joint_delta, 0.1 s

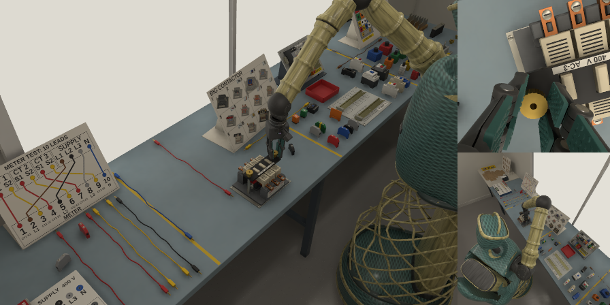R joints 132 -7 42 98 -38 -46 121, 654 183 138, 0 0 -100, 84 54 0, 24. Torso joints 631. Base. Camera 400 1469 1298, 25 -70 -67, -94 -33 0

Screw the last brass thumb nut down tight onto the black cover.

R500501501501499499496510 B500500500
